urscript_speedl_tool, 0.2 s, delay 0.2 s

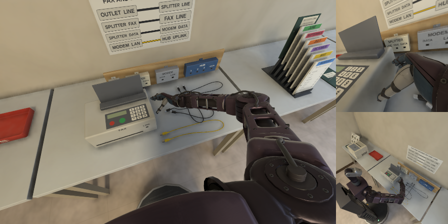R -71 572 443, -80 54 -28, -34 0 94, 81, tips 13 -11 103, 18 88 105, 3 90 105, -11 90 102, -23 88 86. Base. Head -19 55. Camera 655, 0 82 57, 100 0 0

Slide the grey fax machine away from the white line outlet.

speedl(in_tool([0.030, -0.002, 0.056, -0.06, 0.01, 0.04]), a=5)
rq_move(0)
set_thumb([0.000, 0.000, 0.000])
set_index([0.000, 0.000, 0.000])
set_middle([0.000, 0.000, 0.000])
set_ring([0.000, 0.000, 0.000])
set_little([0.000, 0.000, 0.000])
set_base([0.000, -0.001, -0.01])
set_head([0.00, 0.00])
